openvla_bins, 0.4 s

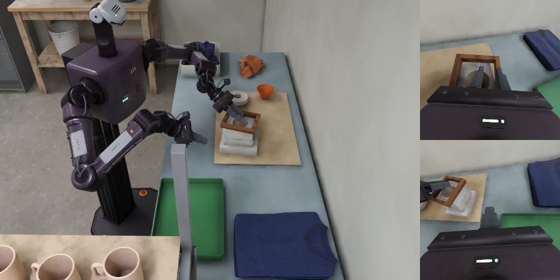R -25 3 1522, 79 34 51, 11 74 -67, 0. L 132 -108 1714, 74 67 8, -42 54 -73, 28. Base. Camera 1232, -1 -76 -65

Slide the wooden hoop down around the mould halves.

174 103 181 155 121 134 1 141 95 156 110 140 159 1 128 128 128
